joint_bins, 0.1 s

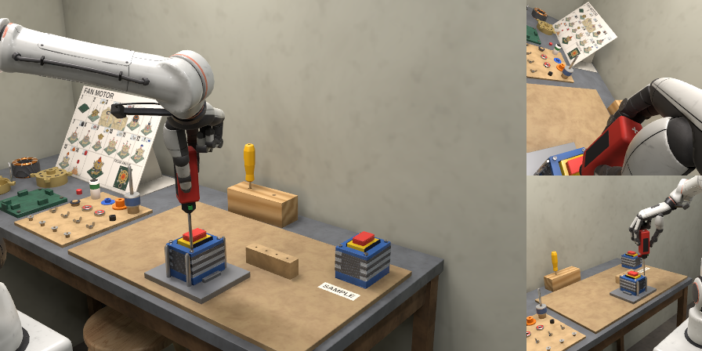R joints 48 -8 112 22 96 -129, 454 -158 1070, 17 13 -98, 74 64 21, 38, tips 23 37 176, 35 93 178, 9 99 177, -14 61 80, -31 59 72. Torso joints 407. Base. Camera -407 -1050 1496, 73 59 -33, 62 -78 -2

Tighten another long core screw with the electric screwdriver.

128 128 128 128 128 128 42 128 128 128 128 128 128 128 128 128 128 128 128 128 128 128 128 128 128 128
